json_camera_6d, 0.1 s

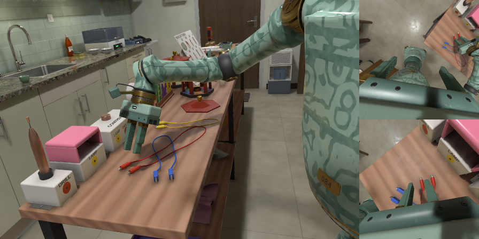R -127 75 726, -22 98 1, -75 -18 63, 29. L -24 -167 334, 9 92 38, -14 -36 92, 110. Base. Camera 406, -9 -92 -37
{"right": {"position": [-0.127, 0.075, 0.726], "rotation": [-0.618, -0.131, -0.775, -0.754, -0.179, 0.631], "gripper": 0.029}, "left": {"position": [-0.024, -0.167, 0.334], "rotation": [-0.985, 0.142, -0.099, -0.144, -0.360, 0.922], "gripper": 0.110}, "base": [0.000, 0.000, 0.000]}

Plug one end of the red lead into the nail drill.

{"right": {"position": [-0.127, 0.075, 0.726], "rotation": [-0.616, -0.130, -0.777, -0.756, -0.178, 0.630], "gripper": 0.029}, "left": {"position": [-0.024, -0.167, 0.335], "rotation": [-0.985, 0.141, -0.099, -0.144, -0.360, 0.922], "gripper": 0.110}, "base": [0.000, 0.000, 0.000]}
